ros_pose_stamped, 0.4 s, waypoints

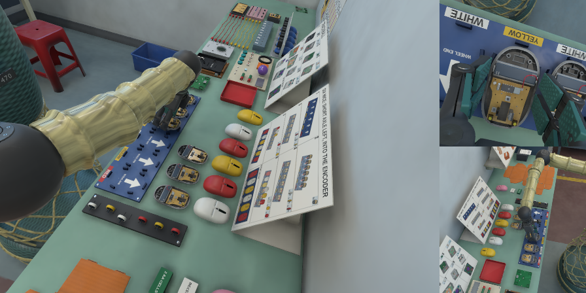R 567 173 52, -31 1 -95, 3 100 0, 63. Camera 837 -395 632, -7 66 -75, 96 25 13
pose: {position: {x: 0.5672, y: 0.1726, z: 0.0517}, orientation: {x: -0.014, y: -0.987, z: -0.003, w: 0.159}}
gripper: {position: 0.0629}

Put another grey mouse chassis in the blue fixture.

pose: {position: {x: 0.5597, y: 0.1727, z: 0.0511}, orientation: {x: -0.017, y: -0.987, z: -0.004, w: 0.159}}
gripper: {position: 0.0571}
